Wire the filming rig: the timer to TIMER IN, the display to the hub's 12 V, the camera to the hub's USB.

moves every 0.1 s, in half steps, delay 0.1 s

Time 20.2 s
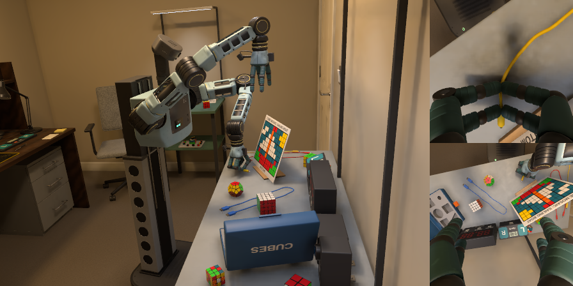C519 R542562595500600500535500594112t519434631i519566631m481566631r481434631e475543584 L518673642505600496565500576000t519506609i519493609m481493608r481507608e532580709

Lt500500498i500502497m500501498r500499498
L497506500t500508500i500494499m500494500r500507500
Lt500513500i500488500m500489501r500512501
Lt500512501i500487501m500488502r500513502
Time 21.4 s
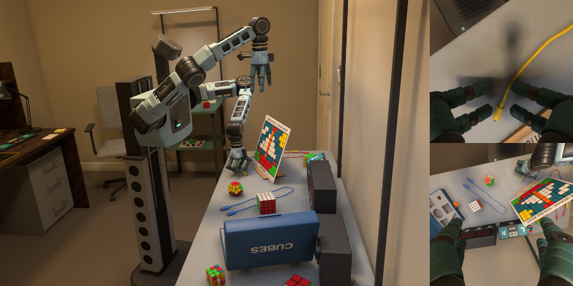C519 R542562595500600500535500594112t519434631i519566631m481566631r481434631e474542584 L518672643505600496565500576023t519520609i519480609m481481609r481520609e532582711

L502412503
L507396507502498503500
L514384512504498505500e483446537
L516374515506498505500
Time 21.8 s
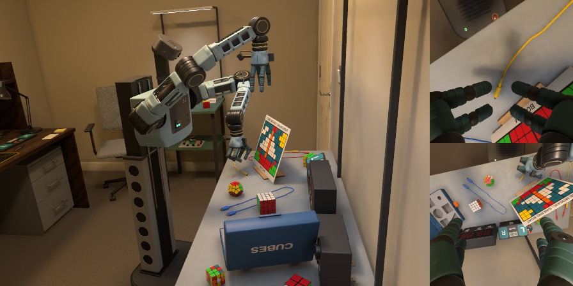C519 R542562595500600500535500594112t519434631i519566631m481566631r481434631e474542584 L520655644504600496564500576023t519520609i519480609m481481609r481520609e530574716

L520368518506496505500
L523366518506496505500
L530370518504496505500
L541376520504496505500
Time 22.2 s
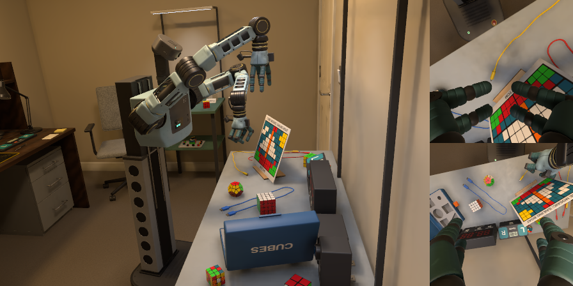C519 R542562595500600500535500594112t519434631i519566631m481566631r481434631e475543584 L524633647502600499563500578023t519520609i519480609m481481609r481520609e526566723

L560384521502494503500
L572392522502492503500
L580400521503492500500
L578410520502492499500e490476497
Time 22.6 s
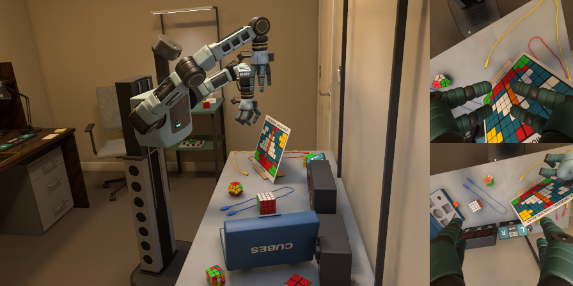C519 R542562595500600500535500594112t519434631i519566631m481566631r481434631e475543584 L534616650500600499560501580023t519520609i519480609m481481609r481520609e524563726

L564430518502494499500e493480493
L545448512
L526470506
hold
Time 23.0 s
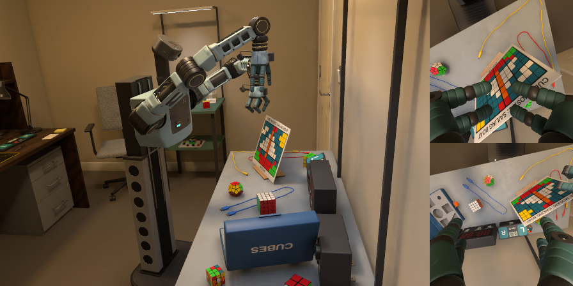C519 R542562595500600500535500594112t519434631i519566631m481566631r481434631e475543584 L545604653500600500558500582023t519520609i519480609m481481609r481520609e522559726

hold
hold
L497498500500498500500
hold
hold
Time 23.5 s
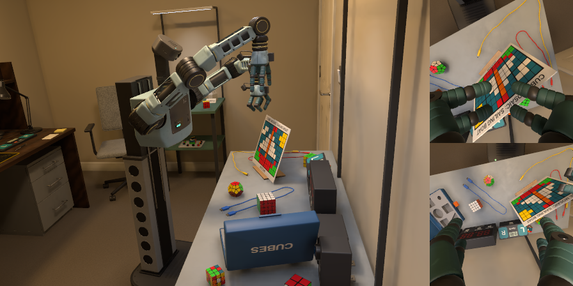C519 R542562595500600500535500594112t519434631i519566631m481566631r481434631e475543584 L545604653500600500557500582023t519520609i519480609m481481609r481520609e522559725

L497500500 B502499503
B507498512
B515496524
B524494537
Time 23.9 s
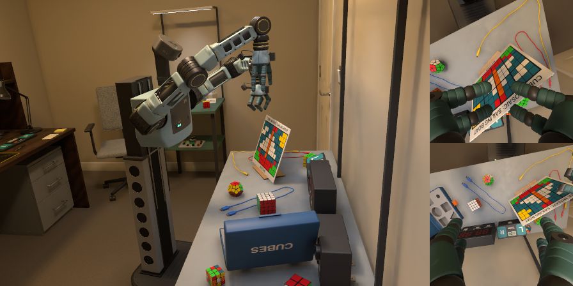C519 R544562597500600500533500594112t519434631i519566631m481566631r481434631e477543584 L546603655500600500555500584023t519520609i519480609m481481609r481520609e522559726

B531492548
B537491557
B542490565
B545489571
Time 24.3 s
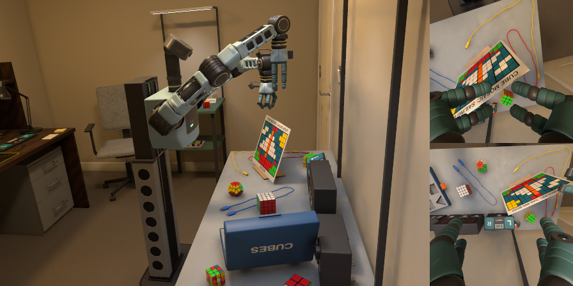C519 R568562609500600500515500599112t519434631i519566631m481566631r481434631e504543586 L559604667500600500539500592023t519520609i519480609m481481609r481520609e522559733

B547489575
B548489576
B548489575
B545489571
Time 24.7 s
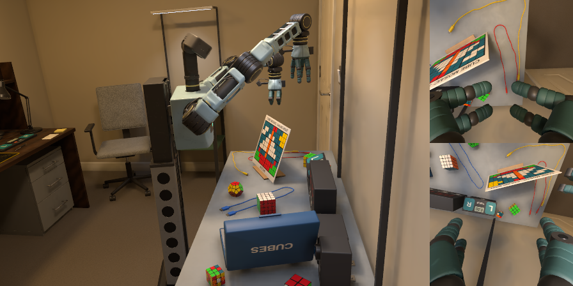C519 R592562631500600500492500600112t519434631i519566631m481566631r481434631e536543594 L571604686500600500517500599023t519520609i519480609m481481609r481520609e519559741

B542490565
B537491558
B531493549
B524494538
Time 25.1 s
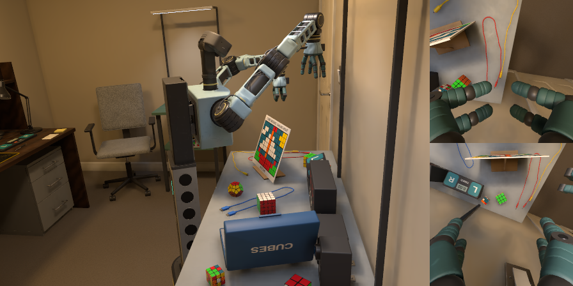C519 R608562653500600500474500597112t519434631i519566631m481566631r481434631e559543605 L577604702500600500499500600023t519520609i519480609m481481609r481520609e516559748

B516496526
B508498513
hold
hold
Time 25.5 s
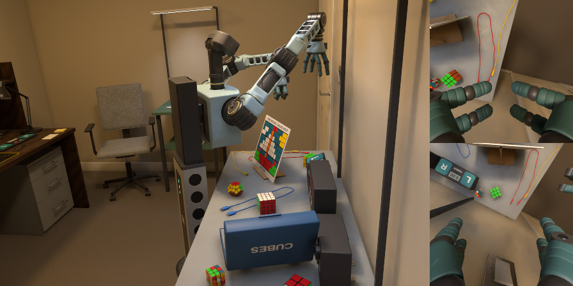C519 R611562659500600500470500595112t519434631i519566631m481566631r481434631e565543609 L578604707500600500494500600023t519520609i519480609m481481609r481520609e515559749

hold
hold
hold
hold
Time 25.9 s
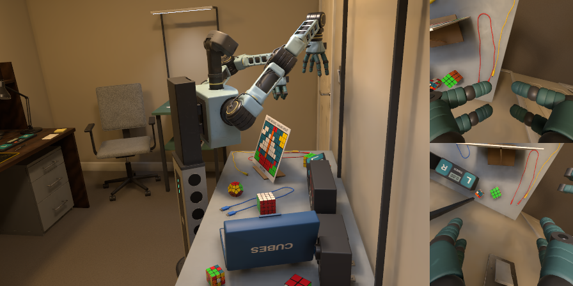C519 R611562659500600500470500595112t519434631i519566631m481566631r481434631e565543609 L578604707500600500494500600023t519520609i519480609m481481609r481520609e515559749

hold
hold
R494514499t500507500i500493500m500493500r500507500
R495534504500502500500t500512500i500488500m500488500r500512500
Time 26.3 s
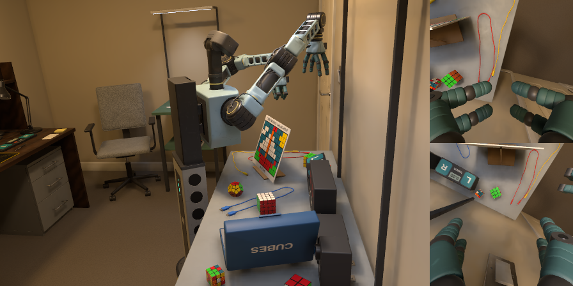C519 R611563659500600500470500595112t519435631i519565631m481565631r481435631e565543609 L578604707500600500494500600023t519520609i519480609m481481609r481520609e515559749

R494566509502504499500t500511500
R491592514502506499500t500511499i500489499m500489499r500511499
R487614519502506499500t500511500i500489500m500489500r500511500
R486624522502508499500t500511495i500489497m500489497r500511497
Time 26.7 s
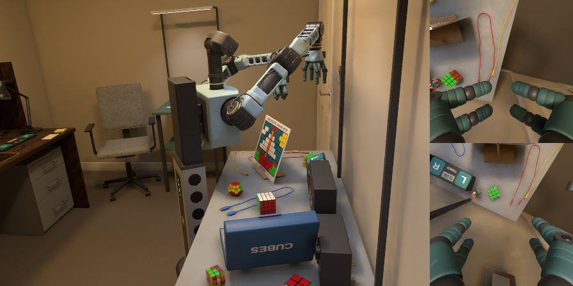C519 R610574661500600500472500596087t519449631i519552631m481552631r481448631e567542602 L578604707500600500494500600023t519520609i519480609m481481609r481520609e515559749

R486630525500508497500t500513488i500488490m500488490r500512490
R487630527502508496500t500517482i500486485m500486485r500514485
R486630525503508498500t500514485i500485484m500485484r500515484
R488630524503508498500t500510489i500487487m500487487r500513487
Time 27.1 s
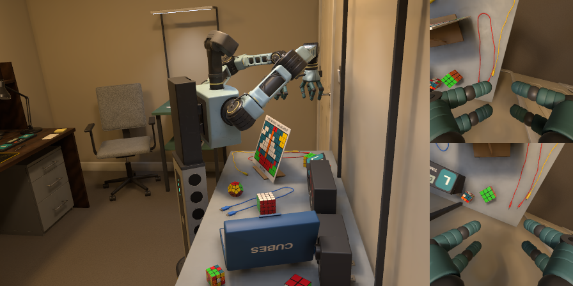C519 R608599667502600500477501597048t519470615i519534619m481534619r481466619e573546598 L578604707500600500494500600023t519520609i519480609m481481609r481520609e515559749

R488630524502508499500t500509494i500490490m500490490r500510490
R489630525502508499500t500508497i500492494m500492494r500508494e517538527
R487632527502508499500t500503499i500492497m500492497r500508497
R487632527502506496500t500503500i500497499m500497499r500503499
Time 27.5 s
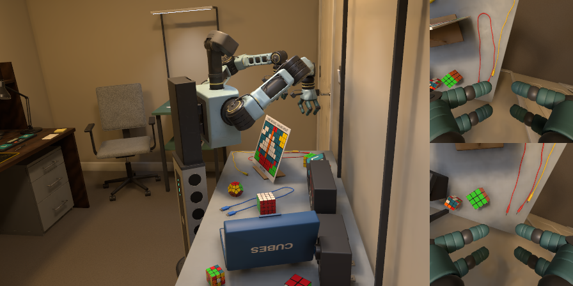C519 R606622671503600500482500598028t519479609i519523610m481523610r481477610e576553601 L578604707500600500494500600023t519520609i519480609m481481609r481520609e515559749

R488630524502506496500t500501499i500499499m500499499r500501499
R488628524502506496500t500504498i500496497m500496497r500504497
R490624520500506497500t500501500i500499500m500499500r500501500
R492616516500506497500t500503499i500495498m500495498r500505498
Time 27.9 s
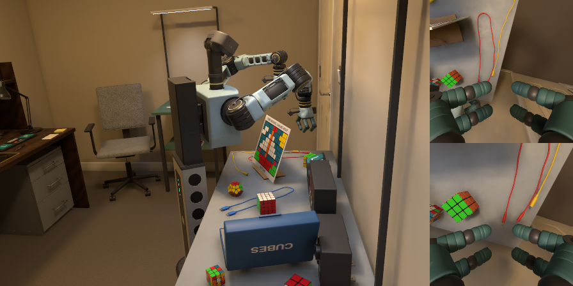C519 R604645676504600500486501599022t519481608i519520608m481520608r481480608e578562608 L578604707500600500494500600023t519520609i519480609m481481609r481520609e515559749

R494602509t500505497i500491496m500491496r500509496
R498588504t500499501i500500501m500500501r500500501
R498566501
R499544498
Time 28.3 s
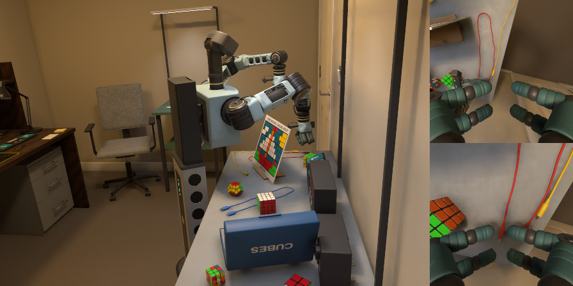C519 R604661677505600500488501599019t519482609i519517608m481517608r481483608e579571613 L578604707500600500494500600023t519520609i519480609m481481609r481520609e515559749

R499522498502500499500
hold
hold
hold
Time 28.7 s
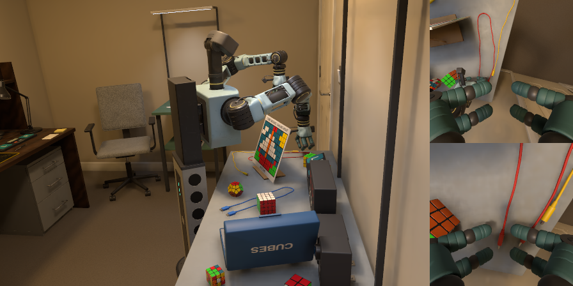C519 R604664677505600500488500599023t519481609i519519609m481519609r481481609e579572613 L578604707500600500494500600023t519520609i519480609m481481609r481520609e515559749

hold
hold
R499498496
hold
R496498495
R498498497
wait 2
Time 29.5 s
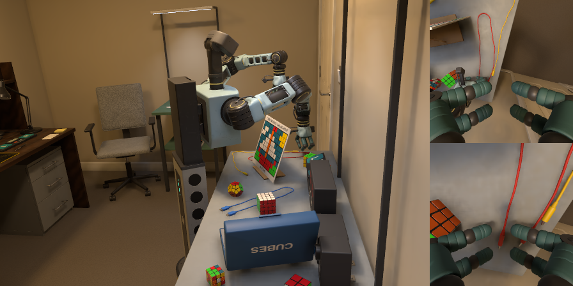C519 R604664677505600500488500599023t519481609i519519609m481519609r481481609e579572613 L578604707500600500494500600023t519520609i519480609m481481609r481520609e515559749

R499510498500504500500
R497522500500508500500
R498538501500512500500
R497550502502514499500
R498548501502514499500
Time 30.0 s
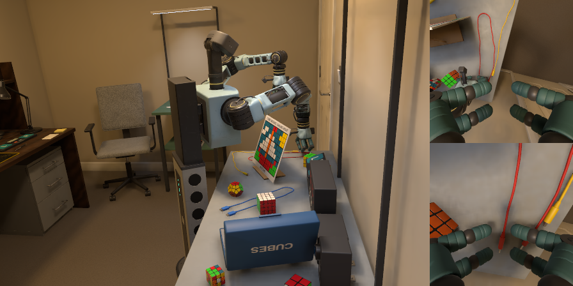C519 R604669678505600500493500600023t519481609i519519609m481519609r481481609e579576615 L578604707500600500494500600023t519520609i519480609m481481609r481520609e515559749

R497542500
R499528498e504532502
R499520498e505528496
R500510497
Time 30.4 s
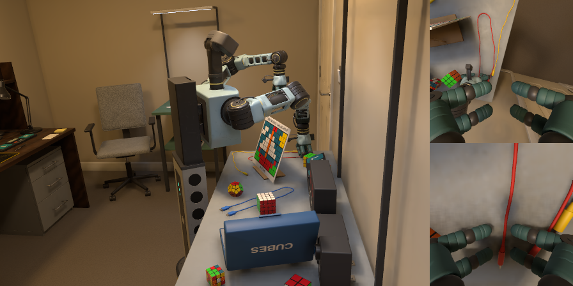C519 R603675678505600500497500600023t519481609i519519609m481519609r481481609e579579616 L578604707500600500494500600023t519520609i519480609m481481609r481520609e515559749

hold
hold
Rt500505500i500495500m500495500r500505500
hold
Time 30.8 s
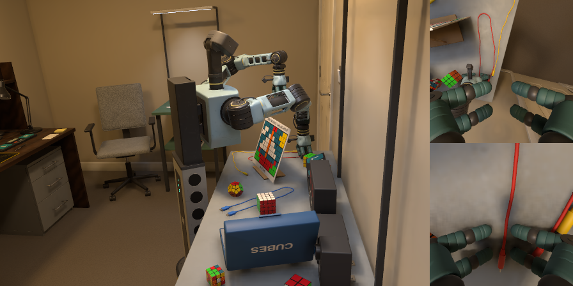C519 R604676678505600500498500600022t519481609i519519609m481519609r481481609e579581616 L578604707500600500494500600023t519520609i519480609m481481609r481520609e515559749

Rt500505500m500495500r500505500
Rt500504501i500496501m500495500r500505500
Rt500504501i500496501m500495500r500505500
Rt500504501i500496501m500495500r500505500
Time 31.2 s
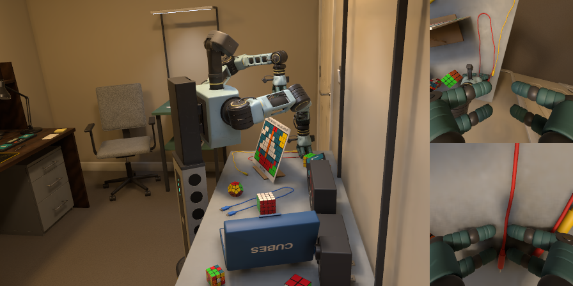C519 R604676678505600500498500600010t519487609i519514608m481513609r481487609e579581616 L578604707500600500494500600023t519520609i519480609m481481609r481520609e515559749

Rt500505500i500495500m500495500r500505500
Rt500505500i500495500m500495500r500505500
Rt500505501i500495501m500495500r500505500
R498502497500500500500t500504501i500496501m500501500r500499500
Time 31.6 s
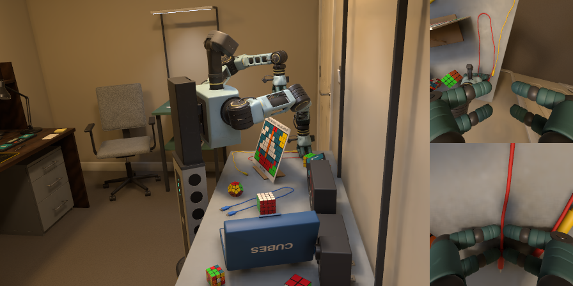C519 R604676678505600500498500600000t519492608i519509608m481509609r481491609e579581616 L578604707500600500494500600023t519520609i519480609m481481609r481520609e515559749

Rt500505500i500495500m500501499r500499499
Rt500505500
Rt500502498i500497498m500497498r500503498
Rt500503497i500494496m500494497r500506497
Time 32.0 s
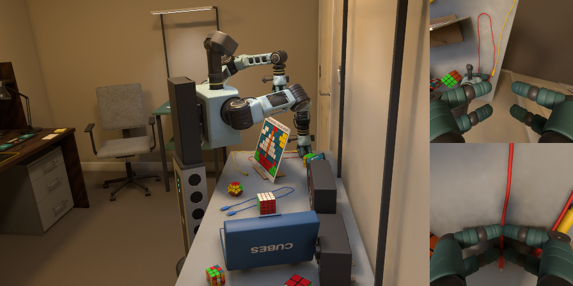C519 R604676678505600500498500600000t519495610i519508610m481509609r481491609e579581616 L578604707500600500494500600023t519520609i519480609m481481609r481520609e515559749

R499504498t500504496i500493495m500493496r500507496
R499496498t500503498i500495497m500496498r500504498
R498490497t500503498m500496498r500504498
R498480497t500504497i500494496m500495497r500505497
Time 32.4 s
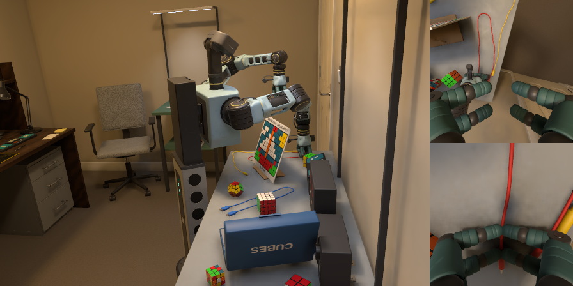C519 R604676678505600500498500600000t519495610i519508610m481507608r481493609e579581616 L578604707500600500494500600023t519520609i519480609m481481609r481520609e515559749

R498472497i500493496
R496468498
R495466496500498503500
R493452497501494504500
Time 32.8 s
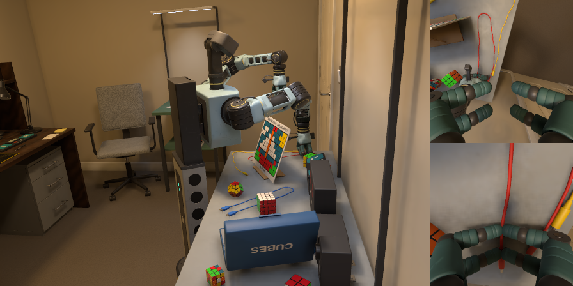C519 R603672678505600500498500600000t519495610i519508610m481507609r481493609e580578614 L578604707500600500494500600023t519520609i519480609m481481609r481520609e515559749

R491436494499492506500 L500502497
R488428487499490506500 L507512493500504500500
R487428472499488506500i500493495m500494496r500506496 L516528488500508500500
R485444449499486506500t500505496i500492494m500493495r500507495 L534554478500514497500
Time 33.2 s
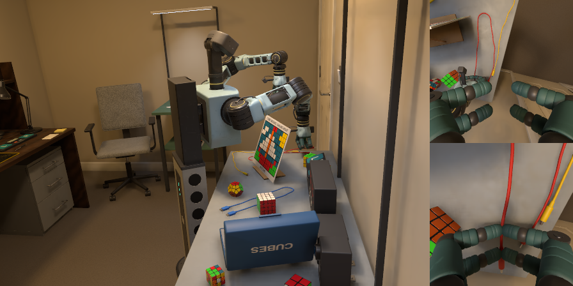C519 R602661677502600500493500600000t519495610i519508610m481507609r481493609e580571610 L579605707500600500495500600023t519520609i519480609m481481609r481520609e516560749

R483460426500484503500t500506495i500491493m500492494r500508494 L551578471500518497500
R482474407500482503500t500507494i500490492m500491493r500509493 L560596464500522497500
R481482395500480503500i500489491m500490492r500510492 L568606461499526496500
R480488391498480501500t500508493i500488490m500489491r500511491 L570610460501528494500
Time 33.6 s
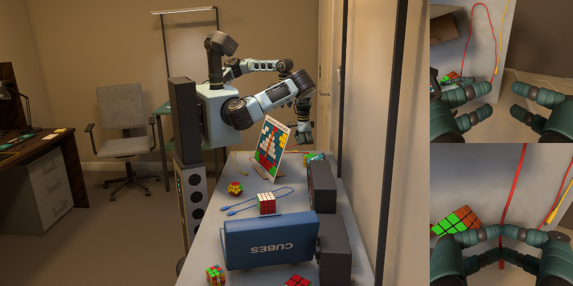C519 R599654665501600500483500599000t519495609i519507609m481507609r481493609e582562596 L587618702500600500506500600023t519520609i519480609m481481609r481520609e525565745

R481490398498482501500 L570612460501528494500
R485492417498486501500t500508494 L570612460500526493500
R488494442i500488491 L568612461498526494500
R493498466498496501500 L566612465498524494500
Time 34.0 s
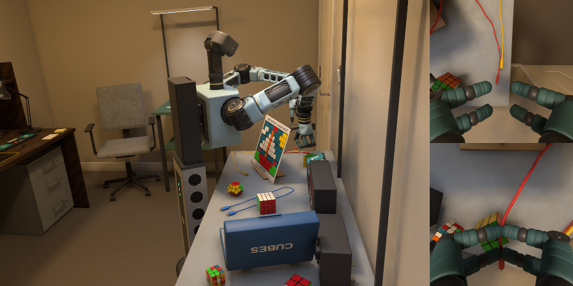C519 R597653650501600501474500597000t519495609i519507609m481507609r481493609e582558585 L598635696502600500520500598023t519520609i519480609m481481609r481520609e534571739

R495498484498498501500 L558610468498524494500
L542602477499518496500
L525590484499512496500
L511568492
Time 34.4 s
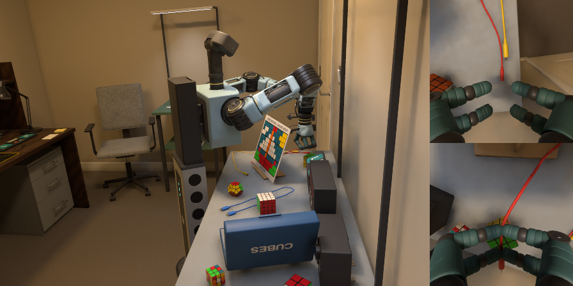C519 R596653645500600500472500596000t519495609i519507609m481507609r481493609e581557582 L609656691503600498534501594023t519520609i519480609m481481609r481520609e544584729

L502548496
L500526500
hold
hold
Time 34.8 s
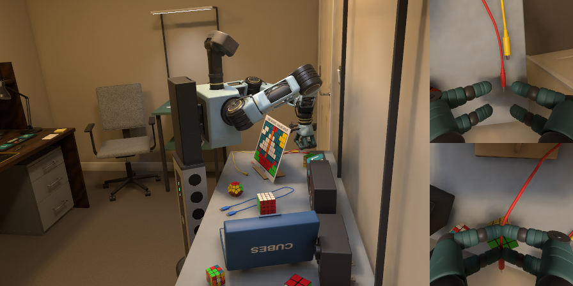C519 R596652645500600500472500596000t519495609i519507609m481507609r481493609e581557582 L611664690504600498536500593023t519520609i519480609m481481609r481520609e544587728

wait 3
L497498500
R498500501
hold
hold
R497500500
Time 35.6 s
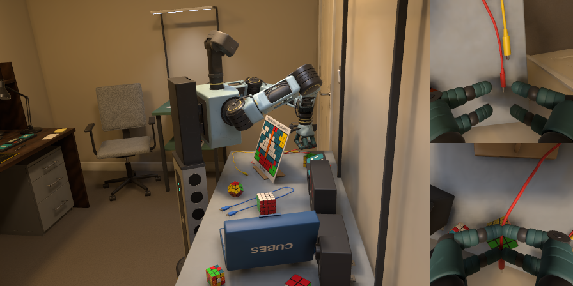C519 R596653646500600500472500596000t519495609i519507609m481507609r481493609e581557582 L611664690504600498536500593023t519520609i519480609m481481609r481520609e544587728

hold
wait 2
L497510500501498502500
L498522501502496506500
L500540503504492509500
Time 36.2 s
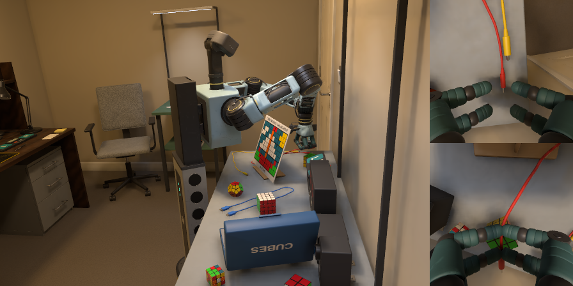C519 R596653646500600500472500596000t519495609i519507609m481507609r481493609e582558582 L610665690504600498535500594023t519520609i519480609m481481609r481520609e544588728

L501550502505490514500
L500550500505492511500
L500540500
L498528501501498502500
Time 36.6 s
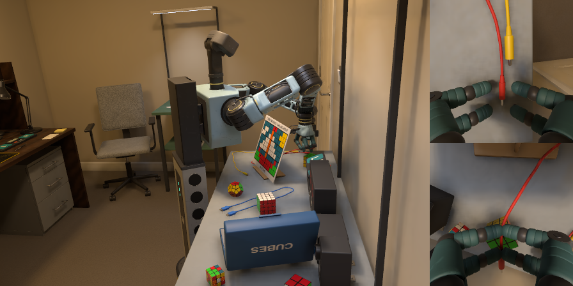C519 R596653646500600500472500596000t519495609i519507609m481507609r481493609e582557582 L611674691497600501531500595023t519520609i519480609m481481609r481520609e547593722

L498520501500498500500
hold
hold
hold
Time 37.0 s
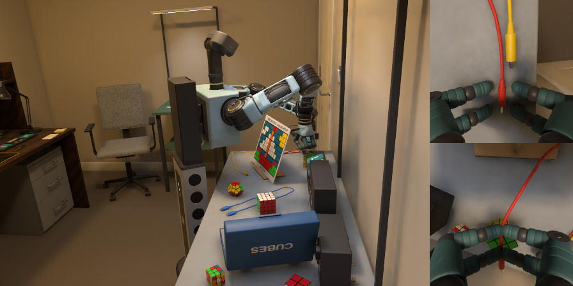C519 R596653646500600500472500596000t519495609i519507609m481507609r481493609e582557582 L611676691496600501530500596023t519520609i519480609m481481608r481519608e547595720

Lt500495500i500505500m500504501r500496501
hold
Lt500495500i500505500m500504501r500496501
Lt500495500i500505500m500504501r500496501
Lt500495500i500505500m500504501r500496501
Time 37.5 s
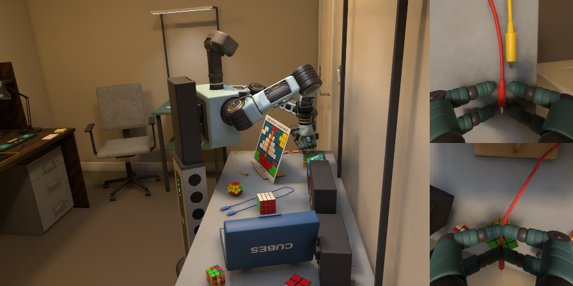C519 R596653646500600500472500596000t519495609i519507609m481507609r481493609e582558582 L611676691497600501530500596014t519515609i519485609m481484608r481516608e547595720

Lt500495500i500505500m500504501r500496501
Lt500495500i500505500m500504501r500496501
Lt500499500i500501500m500504501r500496501
Li500499500m500504501r500496501
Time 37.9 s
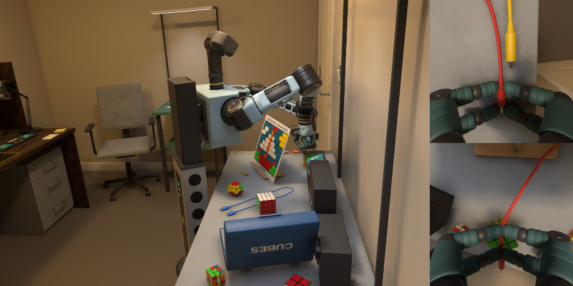C519 R596653646500600500472500596000t519495609i519507609m481507609r481493609e582558582 L611676691497600501530500596004t519510610i519489609m481489608r481511608e547595720

Lt500501499m500504500r500496500
Lm500504501r500496501
Lt500498498i500504498m500501499r500499499
Lt500496498i500506497m500502498r500498498
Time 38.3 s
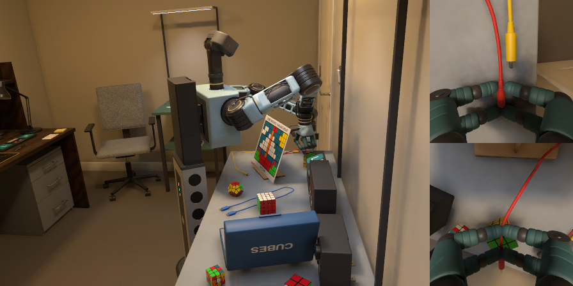C519 R596653646500600500472500596000t519495609i519507609m481507609r481493609e582558582 L611676691496600501530500596006t519510609i519488610m481493608r481507608e547595720

L500498500i500505497
L505490496
L519488492
L529490486t500499500m500502499r500498499
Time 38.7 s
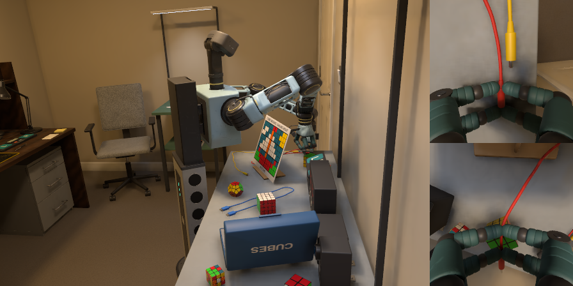C519 R596653646500600500472500596000t519495609i519507609m481507609r481493609e582558582 L611676691496600501529500596001t519508608i519491608m481493607r481507607e547595720

L539494482t500498499i500503498m500502499r500498499
L540498481i500504498m500503499r500497499
L529504486t500497498m500504498r500496498
L516508491t500498499m500503498r500497498
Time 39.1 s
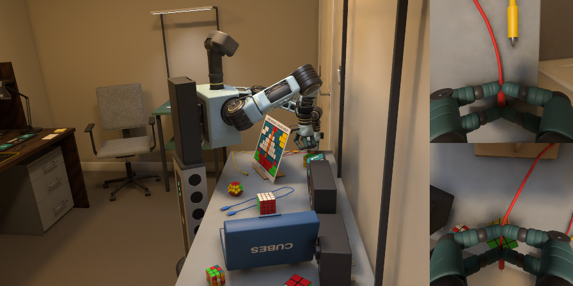C519 R596653646500600500472500596000t519495609i519507609m481507609r481493609e581557582 L618675688496600501530500596000t519508608i519491608m481494607r481506607e550597711

Lt500499500i500501499m500501499r500499499
Lt500501500i500499500m500498500r500502500
Lt500504500i500496500m500496500r500504500
Lt500506500i500494500m500494501r500506501
